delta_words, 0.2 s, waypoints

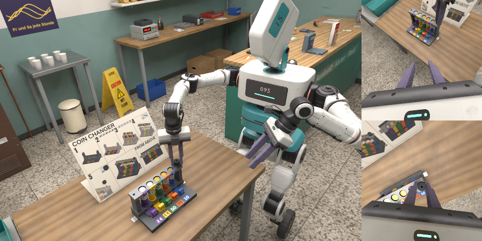R -64 730 835, 0 100 0, 99 0 13, 27. L 222 632 712, -58 82 -2, -1 1 100, 45. Base. Camera 878, -3 53 85, 100 6 0

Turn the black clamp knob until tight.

R left 1 up 1 away 1 tipaway 0 open 15 L right 0 tipaway 0 B500500500
